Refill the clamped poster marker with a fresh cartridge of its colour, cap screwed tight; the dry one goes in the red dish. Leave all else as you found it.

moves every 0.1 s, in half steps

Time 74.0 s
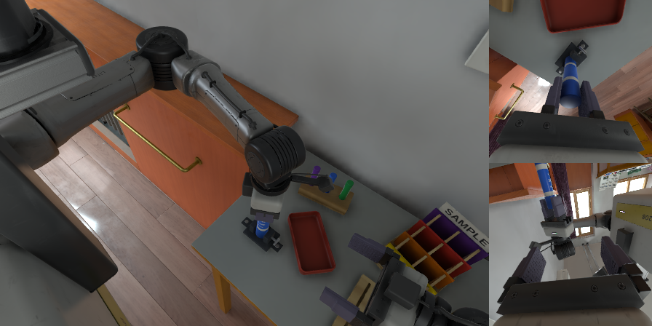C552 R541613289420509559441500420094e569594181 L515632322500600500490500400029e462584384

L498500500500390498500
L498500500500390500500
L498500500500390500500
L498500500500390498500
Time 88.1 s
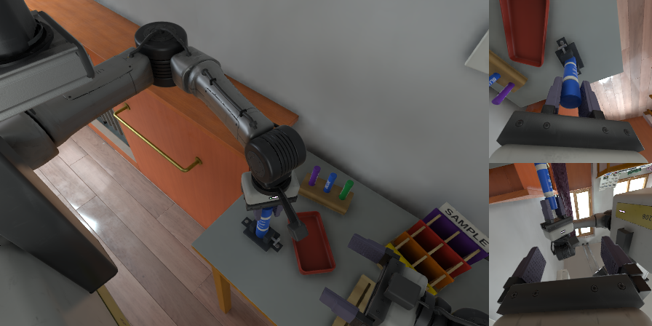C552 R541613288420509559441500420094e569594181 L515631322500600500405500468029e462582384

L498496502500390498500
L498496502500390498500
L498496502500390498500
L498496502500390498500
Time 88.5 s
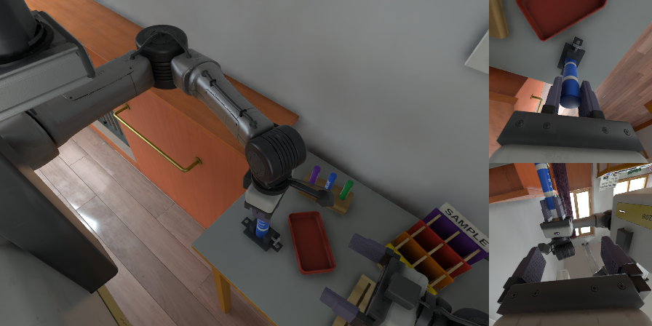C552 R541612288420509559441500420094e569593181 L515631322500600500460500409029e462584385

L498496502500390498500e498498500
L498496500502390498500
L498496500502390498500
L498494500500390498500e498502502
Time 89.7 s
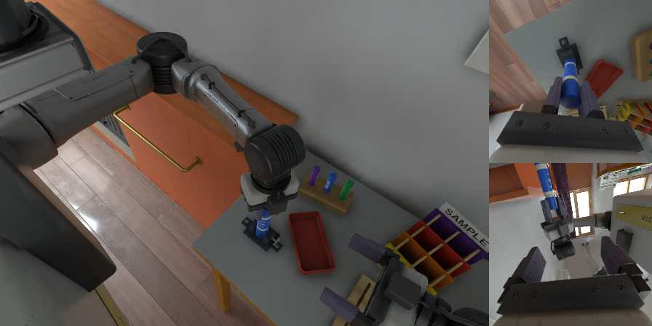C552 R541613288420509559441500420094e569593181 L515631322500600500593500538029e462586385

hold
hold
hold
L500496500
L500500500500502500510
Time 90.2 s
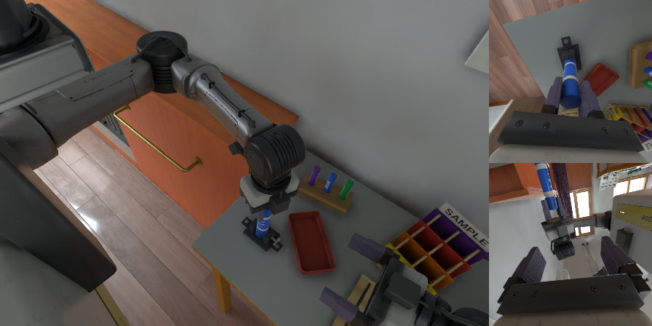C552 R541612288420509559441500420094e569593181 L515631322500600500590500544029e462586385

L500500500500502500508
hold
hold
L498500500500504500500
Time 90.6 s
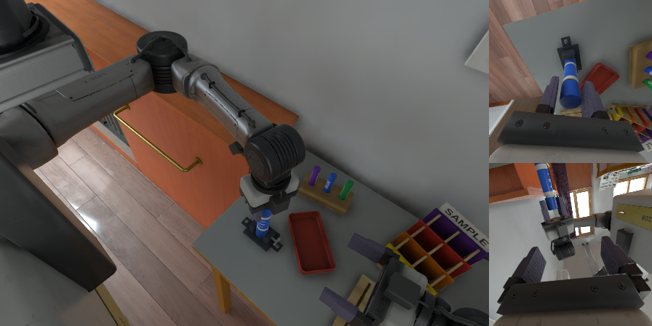C552 R541613288420509559441500420094e569593181 L515631322500600500590500543037e462586384

L500500500502528500500
L500500500502556500500
L500500500500584500500
L500500500500602500500
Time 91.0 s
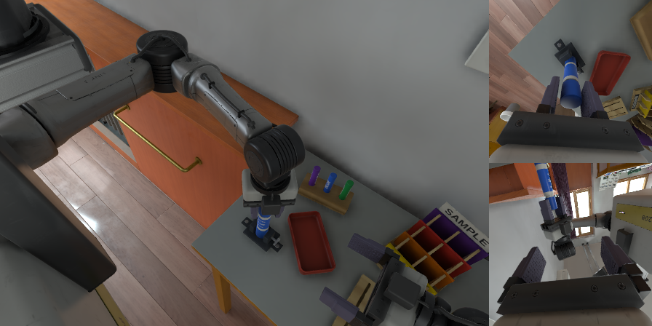C552 R541613288420509559441500420094e569593181 L515631322500600501600500495037e462586384

L500500500500608500500
L500500500500610500500e500490500
L500500500500610502500
L500500500500610502500
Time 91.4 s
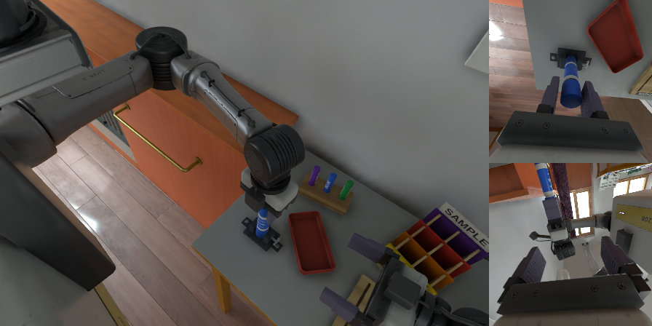C552 R541613288420509559441500420094e569592181 L515631322500600500564500423037e462584385

L500500500500610500500
L500500500500606500500
L500500500500592500500
L500500500500572500484
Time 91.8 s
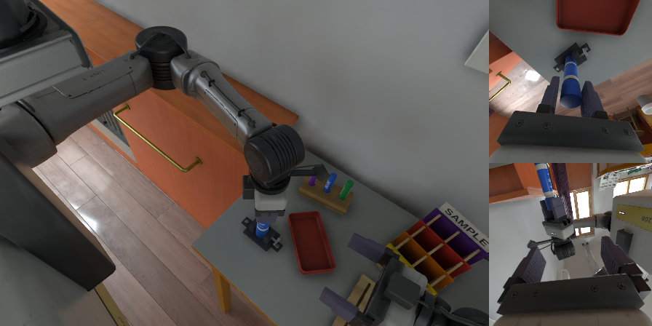C552 R541613288420509559441500420094e569592181 L515631322500600500496500400037e462584385

L500500500502544500500e502488500
L500500500502518500500
L500498500500504500500
hold
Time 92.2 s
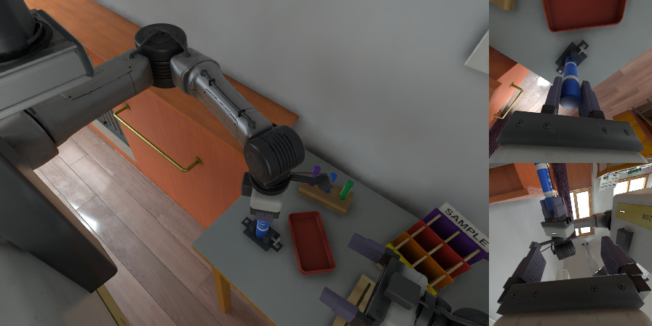C552 R541612288420509559441500420094e569593181 L515631322500600500482501402029e462583385

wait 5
L500496500
hold
hold
L500494502500470500500
L500494502500438500500
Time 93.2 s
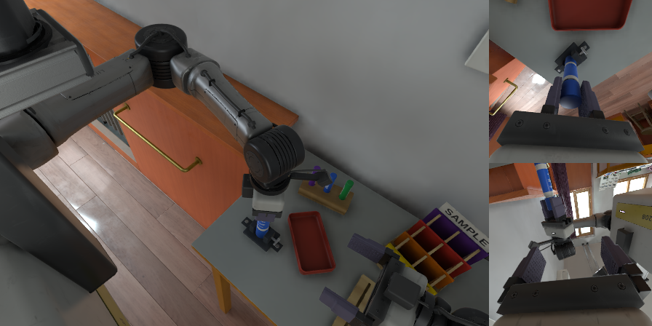C552 R541613288420509559441500420094e569593181 L515631322500600500498500400029e462583385

L500494502500414500500
L500492502500398500500
L500492502500392500500
L500492502500390498500
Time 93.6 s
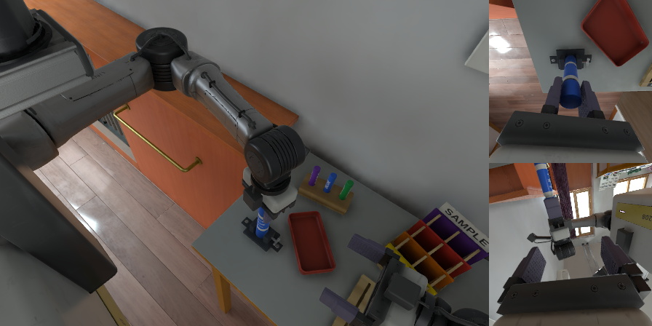C552 R541613288420509559441500420094e569593181 L515631322500600501567500426029e462584385

L500492502500390498500e500494500
L500490502500390500500
L498496502500390500500
L500500500500392498500
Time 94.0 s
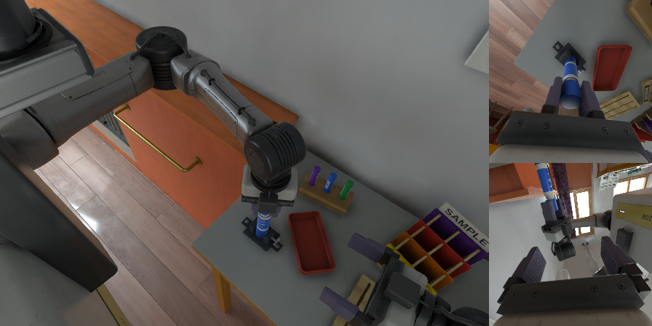C552 R541613289420509559441500420094e569593181 L515630323500600501600500500029e462584385

L500500498500406498500
L500500500498426500500
L500500500498458500500
L500500500500486500500
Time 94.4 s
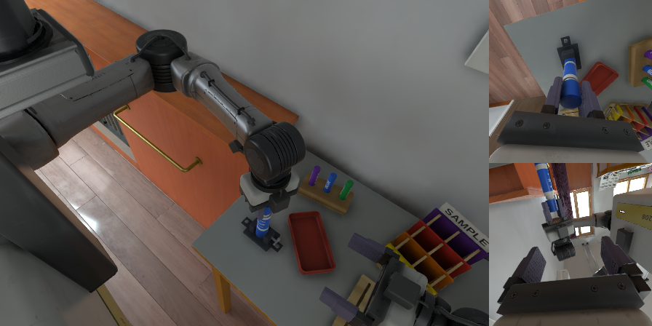C552 R541613289420509559441500420094e569593181 L515630322500600500590499543029e462586385

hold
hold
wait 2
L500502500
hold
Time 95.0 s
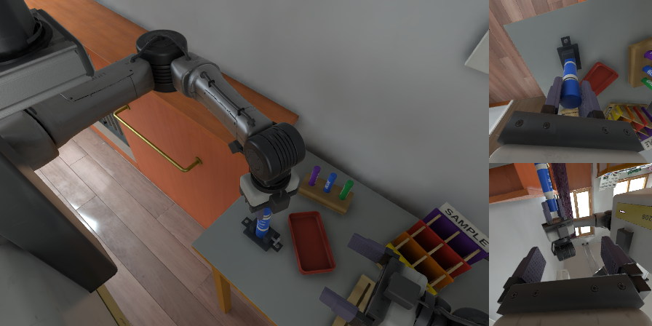C552 R541613288420509559441500420094e569593181 L515630322500600501590499543029e462586385

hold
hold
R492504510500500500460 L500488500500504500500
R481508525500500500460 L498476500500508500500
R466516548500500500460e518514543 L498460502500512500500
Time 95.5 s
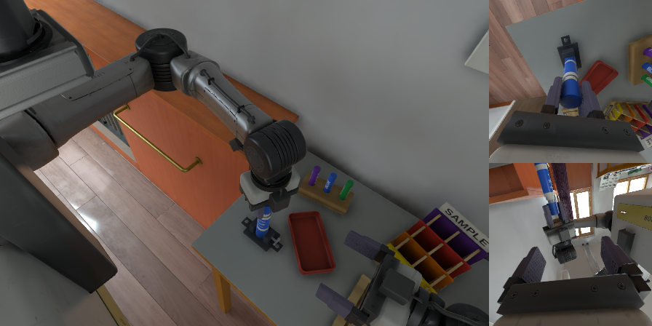C552 R539613291420509559441500420094e570595183 L515628322500600500591499541030e462584385

R455522564e521526561 L496452508500516500500
R445524577500500500460e522536575 L491462528500512500500
R442526581500502500460e520538583 L482482551500506500500
R444526579 L471494575
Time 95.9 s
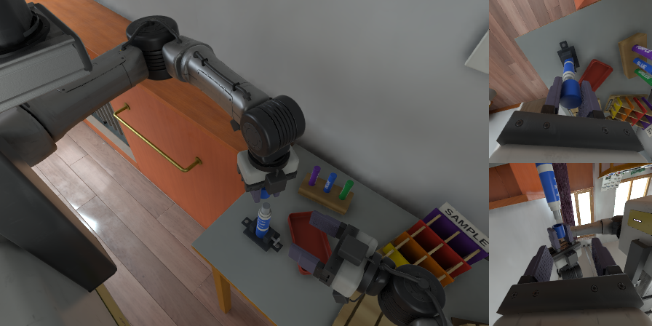C552 R528619307420508559441500420062e575602199 L513620328501600500594499533029e457580388

R449524570 L464498594
R462516552 L463500600
R478510533 L463500600
R491506514 L465500600e415494532
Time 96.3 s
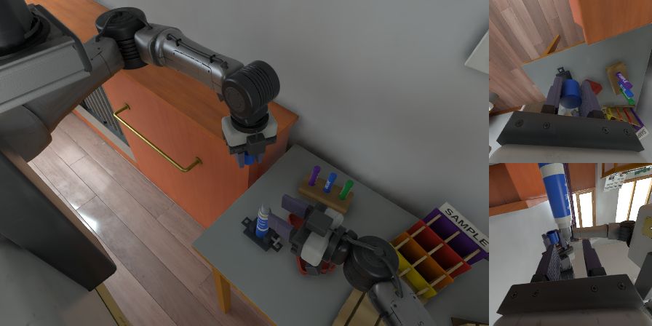C552 R519623319420508560440500420040e577607213 L505620350501600500595499533029e439581397

L465500600
L464500598
L466500590
L475500567
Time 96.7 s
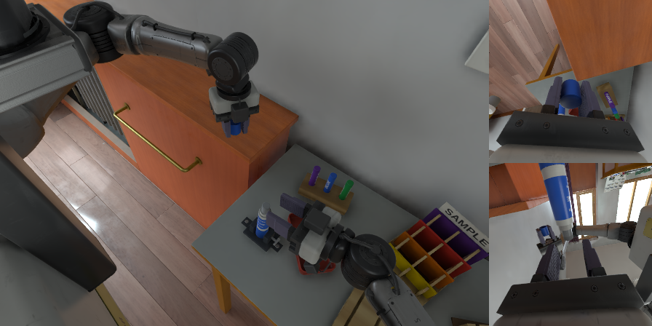C552 R519623319420509560440500420040e576607213 L498620371501600500595499533029e422580402

L486500543
L495500518
L498500506
hold
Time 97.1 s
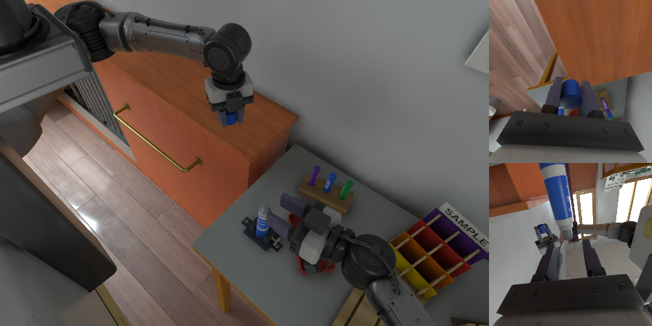C552 R519623319420509560440500420040e576607213 L496620377501600500595499533029e418580403

hold
hold
R496502504500500500489
R488506509
R481510515
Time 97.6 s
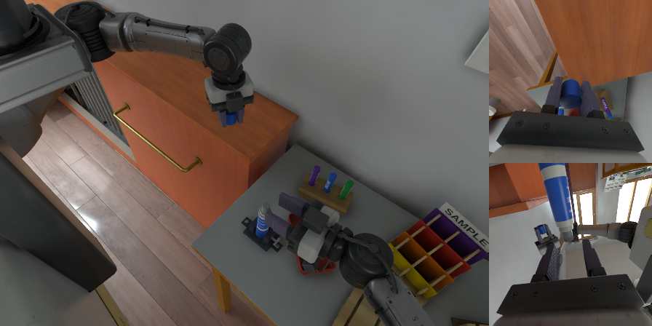C552 R518623320420509560440500420039e576608215 L496620376501600500594499533029e418580403

R477512519
R479512517
R486510511
R492506504
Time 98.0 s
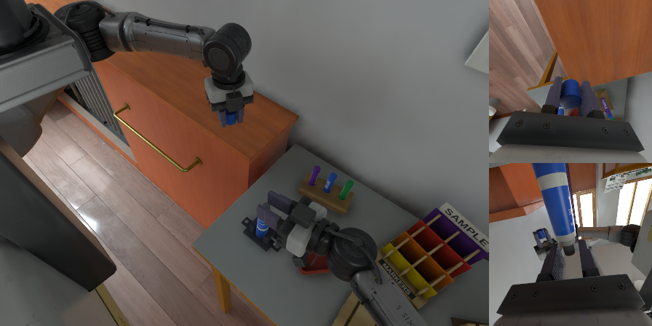C552 R514626324420508560440500420029e576610219 L496620377501600500594499533029e418580403

hold
hold
R502500500500500500481
hold
hold
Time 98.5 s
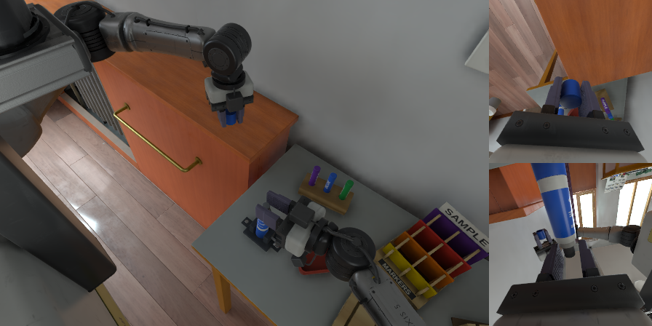C552 R513626324420509560440500420028e576611219 L496620377501600500594499533029e418580403

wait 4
R500500500500500500493
hold
hold
R500488500
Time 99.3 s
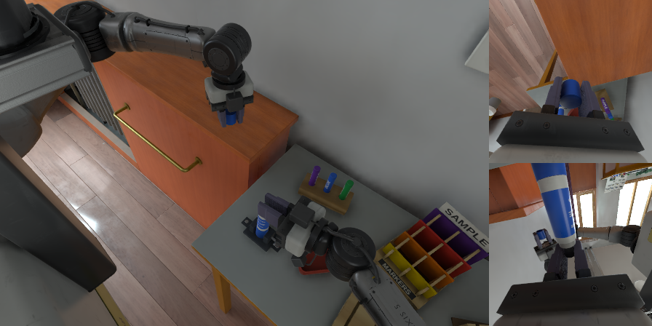C552 R513626324420509560440500420015e576611219 L496620377501600500594499533029e418580403

R500476500
R500456500
R500440500
R500430500e514450503
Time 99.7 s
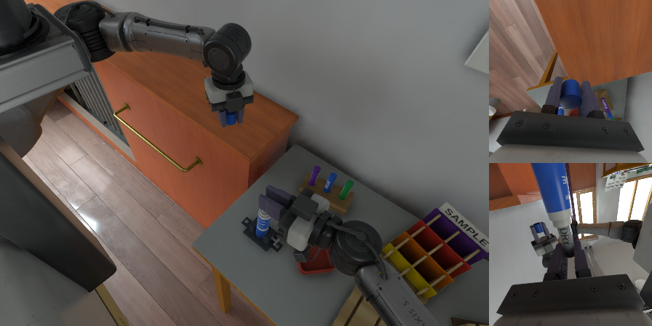C552 R513617324420509560440500420015e578605219 L496620377501600500594499533029e418580403

R500432500500498500500
R502448498502494496500
R504470494508488490500
R510494490513478479500
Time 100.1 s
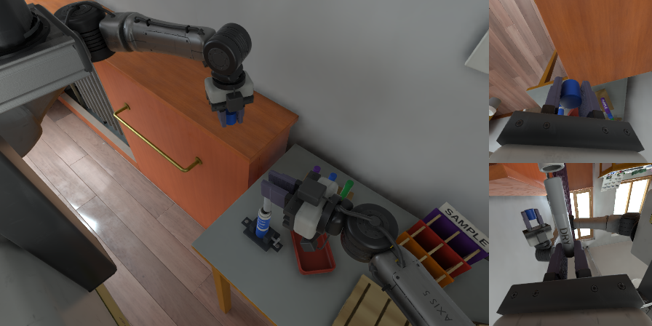C552 R514606323418511556444504417015e580597220 L496620377501600500594499533029e418580403

R515514487519466469500
R519522485520460465500
R519524485522458463500
R521526483522458461500
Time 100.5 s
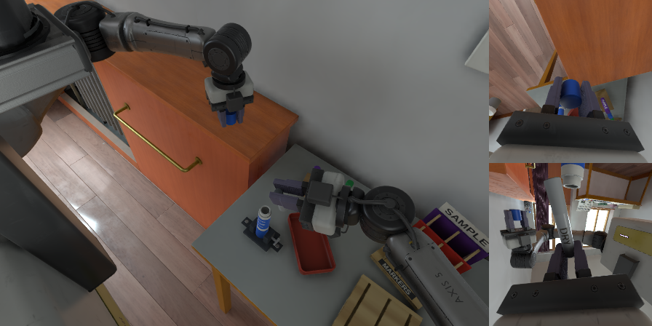C552 R518610320410526534473529408015e580595225 L496620377501600500594499533029e418580403

R521526483522458461500e503478528
R523526483522458461500e503476526
R523526485522458461500e501478528
R523526485522458461500
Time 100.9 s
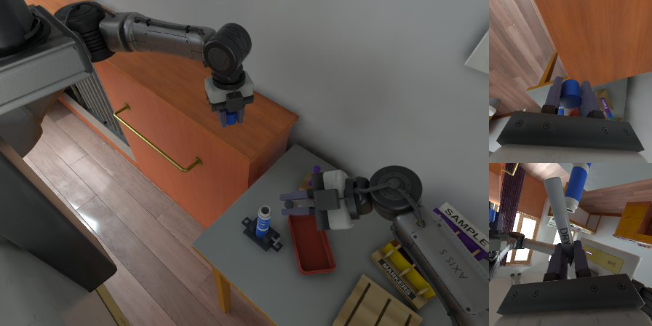C552 R523616316413548512514546412015e581591231 L496620376501600500594499533029e418580403

R525526485522458461500
R525526485522458463500
R525524487522458463500
R527524487524458461500
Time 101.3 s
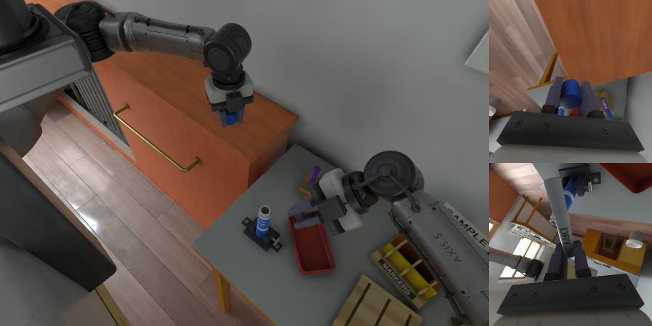C552 R528621313429571497553550432015e581588235 L496620377501600500594499533029e418580403

R528524489524458461500e500476510
R528524489522460461500
R530524489522460461500
R530524489522458461500
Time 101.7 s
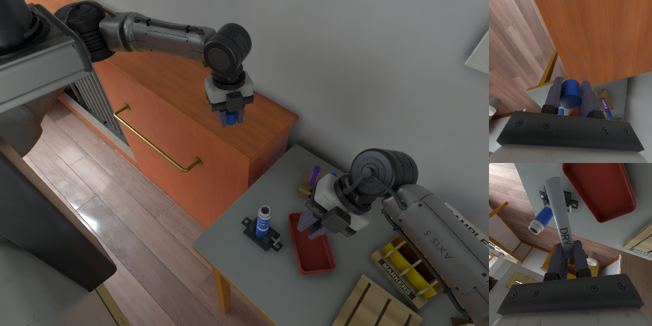C552 R535627310455589493584539462015e581584236 L496620377501600500594499533029e418580403

R530522491522458461500
R530522493522458463500
R530522493522460463500
R526526493520464467500e501494484
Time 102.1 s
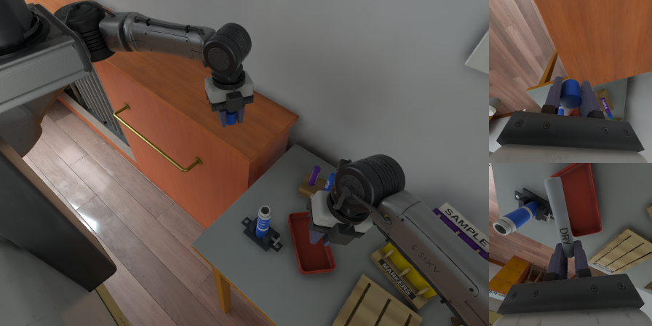C552 R541632308485599499599515497015e581582234 L496620377501600500594499533029e418580403

R520532493517470471500
R512548497511482481500
R506560500506492492500
R502550500502496498500
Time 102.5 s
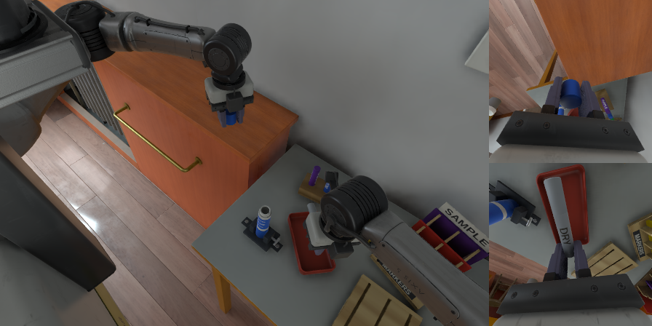C552 R544642308499600507599500513015e581585232 L496620377501600500594499533029e418580403

R500534500
R500518500
hold
hold
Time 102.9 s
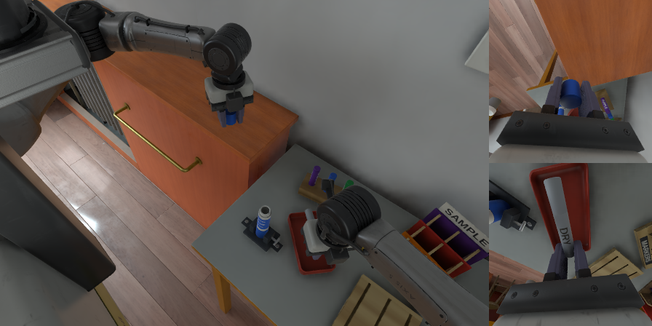C552 R544646308499600507599500514015e581588232 L496620377501600500594499533029e418580403

hold
hold
R500512500
R500526500500502500500
R500544498
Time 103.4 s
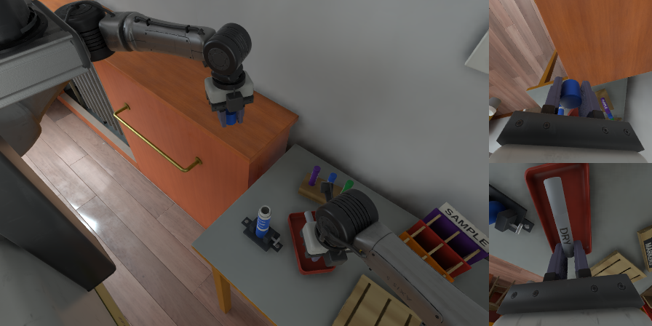C552 R544650308499600507599500513015e581589232 L496620377501600500594499533029e418580403

R498554498
R498546498
R500534500500502500500
R502520500
